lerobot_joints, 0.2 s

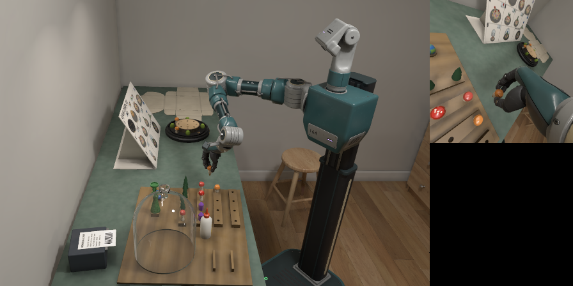R joints 83 63 -104 126 62 -111 159, 384 -296 106, 0 0 -100, -8 -100 0, 17, tips 15 30 124, 24 62 126, 7 63 125, -10 41 58, -21 40 53. Torso joints 713. Base. Camera 1236 729 965, -56 -67 -49, -78 62 6
{"j1.pos": 82.7, "j2.pos": 63.0, "j3.pos": -104.0, "j4.pos": 126.1, "j5.pos": 62.1, "j6.pos": -110.6, "j7.pos": 159.3, "grip.pos": 18, "thumb_x.pos": 15.1, "thumb_y.pos": 30.0, "thumb_z.pos": 124.3, "index_x.pos": 24.2, "index_y.pos": 62.1, "index_z.pos": 125.7, "middle_x.pos": 6.7, "middle_y.pos": 62.6, "middle_z.pos": 125.0, "ring_x.pos": -10.1, "ring_y.pos": 41.0, "ring_z.pos": 57.8, "little_x.pos": -21.3, "little_y.pos": 40.1, "little_z.pos": 52.9, "t1.pos": 713.2, "forward.pos": 0.0, "left.pos": 0.0, "turn_left.pos": 0.0}

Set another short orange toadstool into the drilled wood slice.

{"j1.pos": 81.4, "j2.pos": 73.6, "j3.pos": -102.8, "j4.pos": 125.8, "j5.pos": 63.6, "j6.pos": -109.9, "j7.pos": 161.0, "grip.pos": 3, "thumb_x.pos": 15.7, "thumb_y.pos": 37.3, "thumb_z.pos": 122.6, "index_x.pos": 23.2, "index_y.pos": 58.5, "index_z.pos": 124.7, "middle_x.pos": 6.3, "middle_y.pos": 60.0, "middle_z.pos": 123.9, "ring_x.pos": -10.3, "ring_y.pos": 41.7, "ring_z.pos": 57.1, "little_x.pos": -21.0, "little_y.pos": 40.6, "little_z.pos": 52.4, "t1.pos": 713.2, "forward.pos": 0.0, "left.pos": 0.0, "turn_left.pos": 0.0}
